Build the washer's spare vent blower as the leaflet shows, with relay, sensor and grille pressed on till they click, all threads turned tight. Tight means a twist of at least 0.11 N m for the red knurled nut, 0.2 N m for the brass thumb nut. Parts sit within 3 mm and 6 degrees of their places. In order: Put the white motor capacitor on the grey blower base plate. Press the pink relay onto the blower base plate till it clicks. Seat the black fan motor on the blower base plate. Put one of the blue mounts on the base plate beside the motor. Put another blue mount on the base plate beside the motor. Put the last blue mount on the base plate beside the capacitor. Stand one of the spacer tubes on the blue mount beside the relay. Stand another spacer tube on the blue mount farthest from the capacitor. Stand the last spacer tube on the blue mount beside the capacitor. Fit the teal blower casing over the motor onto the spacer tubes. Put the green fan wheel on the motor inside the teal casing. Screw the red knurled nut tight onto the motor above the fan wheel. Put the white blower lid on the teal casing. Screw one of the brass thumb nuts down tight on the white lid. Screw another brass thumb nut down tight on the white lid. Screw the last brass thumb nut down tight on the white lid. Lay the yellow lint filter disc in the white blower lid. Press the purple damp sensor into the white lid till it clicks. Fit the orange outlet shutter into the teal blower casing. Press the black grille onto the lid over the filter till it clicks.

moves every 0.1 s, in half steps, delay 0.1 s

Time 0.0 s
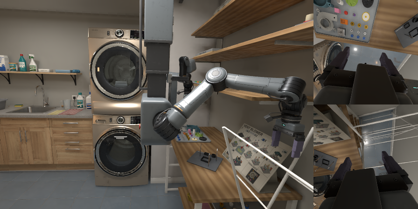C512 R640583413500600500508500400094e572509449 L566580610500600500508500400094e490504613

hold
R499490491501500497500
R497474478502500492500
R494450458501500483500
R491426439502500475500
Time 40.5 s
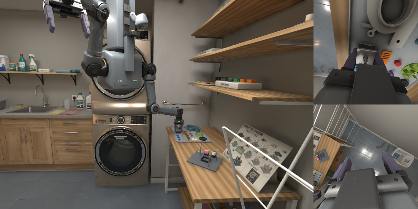C512 R429474387530590469429500430094e417423483 L556654655500600500600500508049e490581601

L508446483
L516434451
L522442414
L529462388
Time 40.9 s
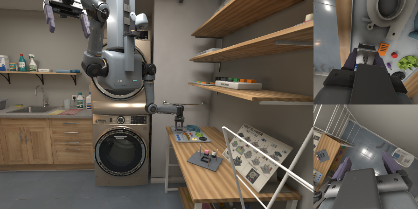C512 R429474387530590469429500430094e417423483 L558644650500600500600500508049e484582605

L532474374
L535474372
L535472374
L536474373
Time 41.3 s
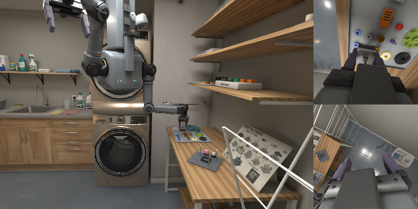C512 R428474387530590469429500430094e417423483 L564637624500600500600500508049e480581610

L535474372
L535472372
L536472373
L538472372
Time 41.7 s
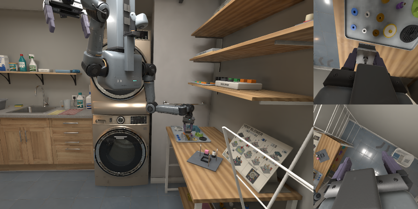C512 R429474387530590469429500430094e417423483 L571632596500600500600500508049e489581613

L537472370
L538472372
L536472373500502500500
L537472378500506500500
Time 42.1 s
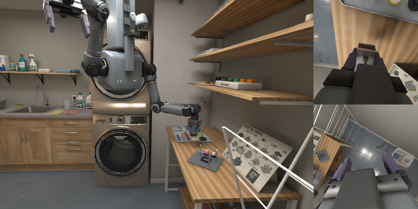C512 R429474387530590469429500430094e417423483 L578627568499600500600501508049e503578605

L532476393499522498500
L525482414499550498500
L518488436500572500500
L517494446500580500500
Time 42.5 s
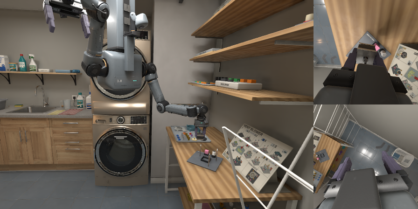C512 R429473387530590469429500430094e417423483 L584622545500600501599501488049e512574590

L516498449497580499500
L514504448497582499500
L514510452500582500500
L514516455500582500500
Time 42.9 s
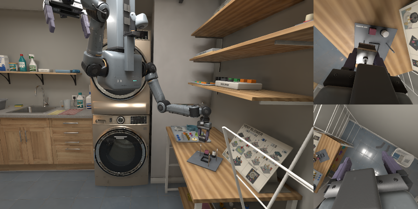C512 R429474387530590469429500430094e417423483 L587623533500600500574500433049e514571581

L511522459500580500500
L509530463500580500500
L509538470498582501500
L508542476497582499500
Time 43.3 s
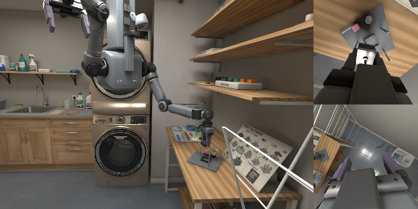C512 R429474387530590469429500430094e417423483 L590628524500600501521501402049e516568575

L505546482499580498500
L504550488500578500500
L504550492500564500500
L504548495500540500500
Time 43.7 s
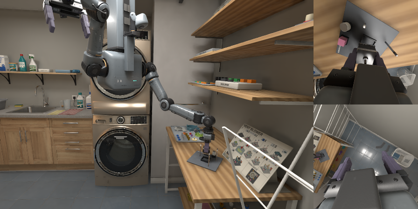C512 R428474387530590469429500430094e417423483 L591639519500600501460500408049e520565573

L502536499500518500500
hold
L503498501
hold
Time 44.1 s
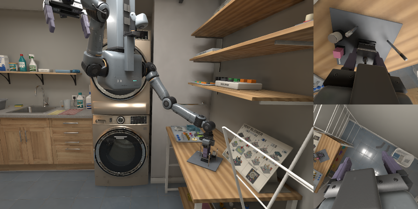C512 R429474387530590469429500430094e417423483 L591647519500600500443500418049e524562571

L500498500500500500500
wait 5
L503496498
hold
hold
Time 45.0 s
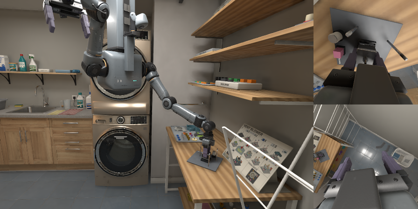C512 R429474387530590469429500430094e417423483 L591647519500600500443500418049e524562571

L501498502
hold
hold
L500502500
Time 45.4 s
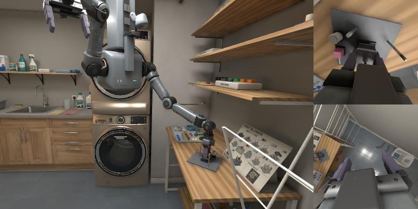C512 R429474387530590469429500430094e417423483 L591647519500600500443500418049e524562571

L500506500
L500506500
L502506499
L500508500
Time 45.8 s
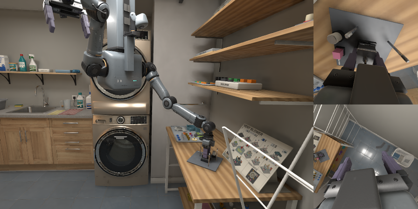C512 R429474387530590469429500430094e417423483 L591648519500600500443500418049e525561571

L502506499
L503506501
L502506499
L500506500
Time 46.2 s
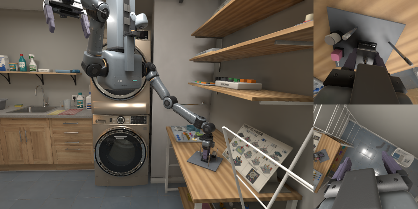C512 R429474387530590469429500430094e417423483 L591651519500600500443500418049e526560570

L500506500
hold
hold
hold
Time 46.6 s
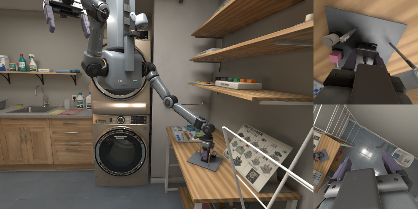C512 R429474387530590469429500430094e417423483 L591652519500600500443500418049e526559569

L500502500500500500510
L502502499500500500508
hold
hold
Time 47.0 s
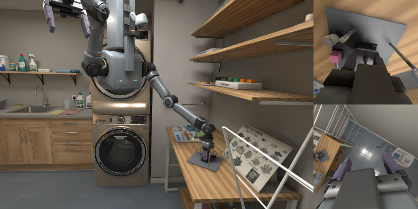C512 R429474387530590469429500430094e417423483 L591652519500600500443500418049e527559569

hold
L498500501
L498488501
L498468501
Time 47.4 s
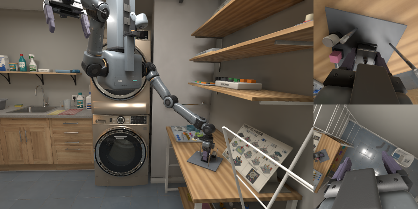C512 R429474387530590469429500430094e417423483 L591652519500600500443500418057e527559569

L499444506499498498500
L494422516499494496500
L488414532500490493500
L476424561501484490500
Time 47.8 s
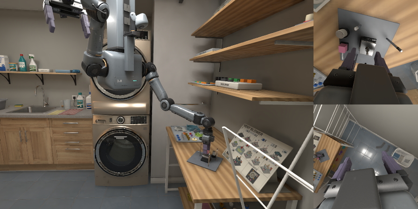C512 R429474387530590469429500430094e417423483 L590638521503600500446501416057e520566575

L466444590502478484500
L457478610500476481500
L454506616498476482500
L453522622498474482500
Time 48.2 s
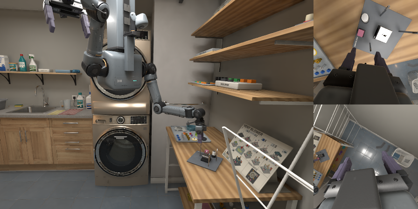C512 R429474387530590469429500430094e417423483 L583629541515599500460506408057e505577592

L455526621497474481500
L454528619496474479500
L454526616496476479500
L455526618494476480500
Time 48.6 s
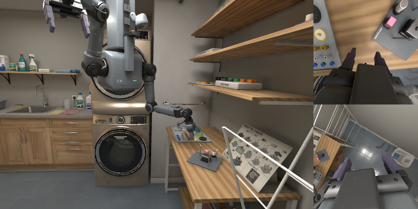C512 R429473387530590469429500430094e417423483 L573634567529596502480508402057e486580616

L455526618492476481500
L454526616492476481500e404466568
L455524613492478481500e406460554
L459524608493484483500e412462537
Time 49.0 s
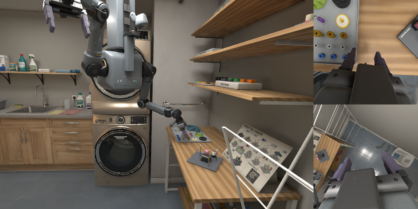C512 R429474387530590469429500430094e417423483 L563640593542591503499504400057e465575633

L460524593495488489500e428466521
L474526562
L488526532499498498500
L496518512
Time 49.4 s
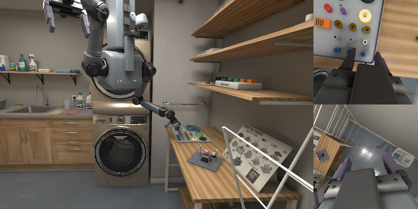C512 R429474387530590469429500430094e417423483 L556646610548587503506500400057e449568639

hold
hold
L502500499500500500477
hold
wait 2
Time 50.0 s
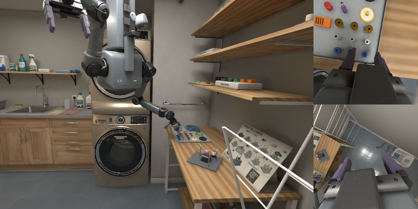C512 R429474387530590469429500430094e417423483 L556647611549587503506500400057e449568639

hold
hold
hold
hold
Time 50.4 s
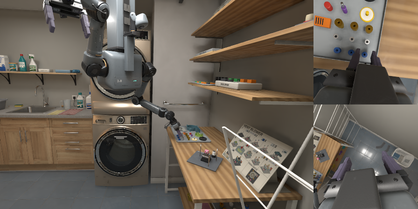C512 R429474387530590469429500430094e417423483 L556647611549587503506500400034e449568639

L500510500
L497522499
L499534498
L500540500
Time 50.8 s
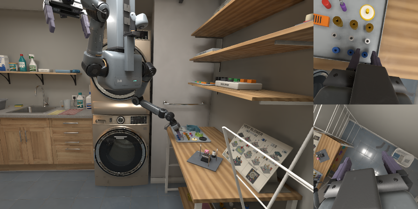C512 R429474387530590469429500430094e417423483 L556650611549587503506500400034e450568639

L500534500
L500522500
L500510500
hold
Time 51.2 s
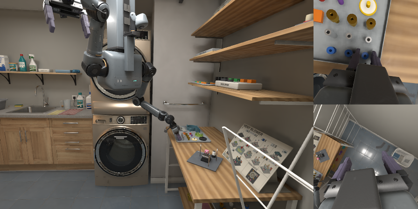C512 R429474387530590469429500430094e417423483 L556656611549587503506500400034e452569637

hold
hold
L500500500500500500465
hold
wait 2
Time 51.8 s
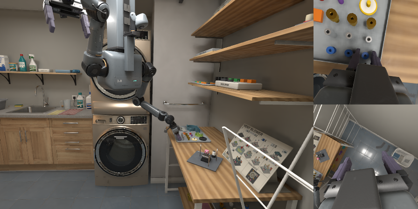C512 R429474387530590469429500430094e417423483 L556656611549587503506500400030e452570637

hold
hold
L500496500
L502478499
L504460492
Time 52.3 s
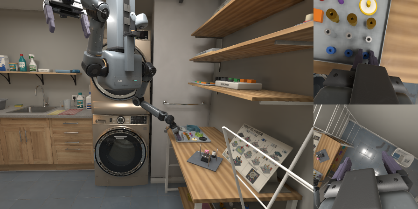C512 R429474387530590469429500430094e417423483 L556656611549587503506500400021e452569637

L515452464500504500500
L526452430501508502500
L540456400501516502500
L544462385499524503500
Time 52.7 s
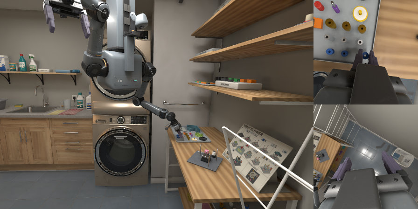C512 R429474387530590469429500430094e417423483 L559647603548588502503500400021e453570637

L547466378499526503500
L547466378498526501500
L547464378500526500500
L547464378500526500500
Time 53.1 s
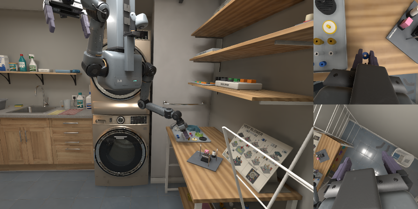C512 R429474387530590469429500430094e417423483 L569639577547588493485500401021e468576630

L547464378499526498500
L545464379499526498500
L543466383499524498500
L541470394499518498500
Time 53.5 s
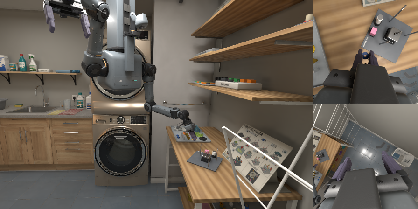C512 R429474387530590469429500430094e417423483 L580630547545588483464501407021e488581614

L528488426499510498500
L516506459
L506512484498502501500
hold
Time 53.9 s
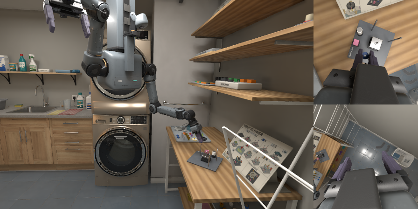C512 R429474387530590469429500430094e417423483 L585628533544587480458500409021e495580606

L500500500500500500500
L498500501
hold
hold
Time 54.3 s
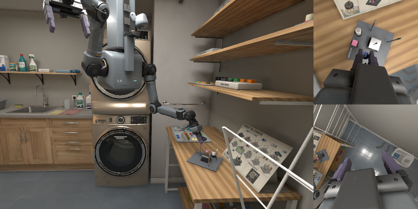C512 R429474387530590469429500430094e417423483 L585628533544587479457500410021e495580606

hold
L500502500
L500506500
L500508500e505500504
L500508500e505500504
L500508500e501500502
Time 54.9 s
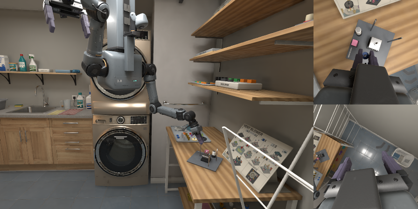C512 R429474387530590469429500430094e417423483 L585630533544587479457500410021e496580607

L500510500
hold
L500502500
hold
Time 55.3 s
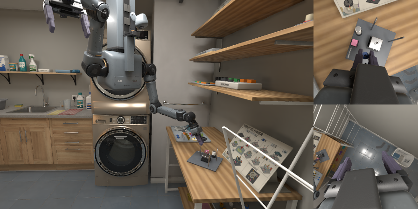C512 R429474387530590469429500430094e417423483 L585631533544587479457500410021e496580607

hold
hold
L500518500
L500538500
L500554500
